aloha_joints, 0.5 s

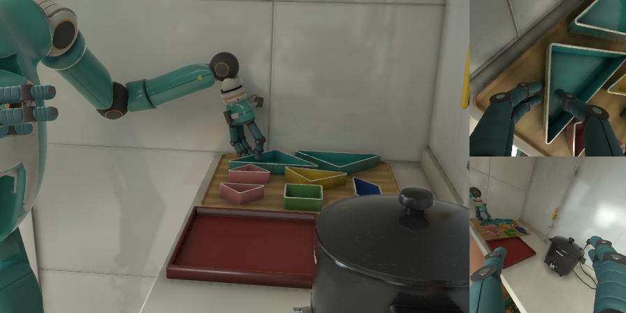R joints 23 45 10 125 98 -54 39, 443 -161 338, 48 88 -7, 81 -41 42, 126, tips 0 -75 146, 12 74 147, -12 74 147. L joints -9 44 43 103 -132 93 -41, 271 643 37, 29 14 -95, 91 -33 23, 18, tips 0 18 145, 12 -17 147, -12 -17 147. Torso joints 479. Base. Camera 1003 -600 521, -51 80 -32, 84 54 1
[-0.158, 0.770, 0.746, 1.795, -2.302, 1.627, -0.717, 0.14, 0.000, 0.018, 0.145, 0.012, -0.017, 0.147, -0.012, -0.017, 0.147, 0.406, 0.782, 0.180, 2.188, 1.713, -0.946, 0.672, 1.00, 0.000, -0.075, 0.146, 0.012, 0.074, 0.147, -0.012, 0.074, 0.147, 0.479, 0.000, 0.000, 0.000]

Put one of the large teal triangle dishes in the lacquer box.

[-0.157, 0.767, 0.744, 1.795, -2.305, 1.625, -0.718, 0.11, 0.000, 0.016, 0.145, 0.012, -0.015, 0.147, -0.012, -0.013, 0.146, 0.406, 0.782, 0.180, 2.188, 1.712, -0.946, 0.673, 1.00, 0.000, -0.075, 0.146, 0.012, 0.074, 0.147, -0.012, 0.074, 0.147, 0.479, 0.000, 0.000, 0.000]
